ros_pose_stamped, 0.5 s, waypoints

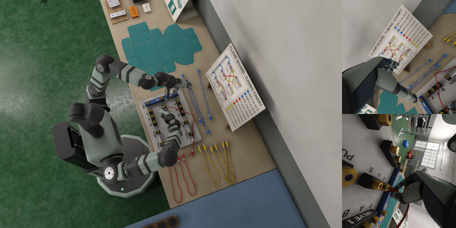R 434 93 881, 44 59 -68, -82 58 -3, 2, tips 13 29 104, 13 49 106, 6 38 53, -9 36 47. L 528 68 1149, 0 0 -100, -100 0 0, 81, tips 13 10 103, 18 -89 104, 3 -89 105, -11 -90 102. Base. Camera 325 -483 2408, 8 33 -94, 94 -34 -4
right_pose: {position: {x: 0.4338, y: 0.0929, z: 0.8806}, orientation: {x: -0.427, y: 0.811, z: 0.172, w: 0.360}}
right_gripper: {position: 0.0018}
right_thumb: {thumb_x: 0.0135, thumb_y: 0.0291, thumb_z: 0.1044}
right_index: {index_x: 0.0131, index_y: 0.0490, index_z: 0.1060}
right_middle: {middle_x: 0.0056, middle_y: 0.0379, middle_z: 0.0531}
right_ring: {ring_x: -0.0086, ring_y: 0.0362, ring_z: 0.0474}
left_pose: {position: {x: 0.5276, y: 0.0680, z: 1.1488}, orientation: {x: 0.707, y: -0.707, z: -0.001, w: 0.000}}
left_gripper: {position: 0.0806}
left_thumb: {thumb_x: 0.0126, thumb_y: 0.0103, thumb_z: 0.1033}
left_index: {index_x: 0.0178, index_y: -0.0890, index_z: 0.1043}
left_middle: {middle_x: 0.0034, middle_y: -0.0895, middle_z: 0.1053}
left_ring: {ring_x: -0.0106, ring_y: -0.0901, ring_z: 0.1021}
base: {forward: 0.0000, left: 0.0000, turn_left: 0.000}

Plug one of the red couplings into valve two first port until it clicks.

right_pose: {position: {x: 0.4342, y: 0.0917, z: 0.8726}, orientation: {x: -0.358, y: 0.847, z: 0.134, w: 0.368}}
right_gripper: {position: 0.0000}
right_thumb: {thumb_x: 0.0167, thumb_y: 0.0529, thumb_z: 0.0939}
right_index: {index_x: 0.0185, index_y: 0.0233, index_z: 0.0932}
right_middle: {middle_x: 0.0055, middle_y: 0.0377, middle_z: 0.0533}
right_ring: {ring_x: -0.0086, ring_y: 0.0354, ring_z: 0.0482}
left_pose: {position: {x: 0.5280, y: 0.0680, z: 1.1487}, orientation: {x: 0.707, y: -0.707, z: -0.001, w: 0.000}}
